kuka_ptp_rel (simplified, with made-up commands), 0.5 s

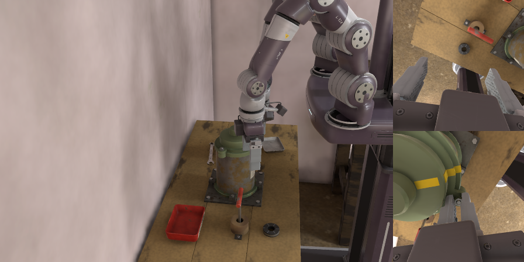R joints -41 27 29 106 -1 18 102, 320 34 967, 0 0 -100, -86 -51 0, 12. L joints 25 12 18 118 0 31 -13, 346 320 1073, -1 0 -100, 21 -98 0, 94. Torso joints 813. Base. Camera 355 1351 1728, 12 -87 -48, -99 -11 -5

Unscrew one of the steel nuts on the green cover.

R: PTP_REL {A1 0.17, A2 -0.01, A3 0.07, A4 -0.23, A5 0.89, A6 0.44, A7 -61.26}
R: GRIP(0.3)
L: PTP_REL {A1 0.04, A2 -0.01, A3 0.00, A4 0.02, A5 0.02, A6 -0.01, A7 -0.05}
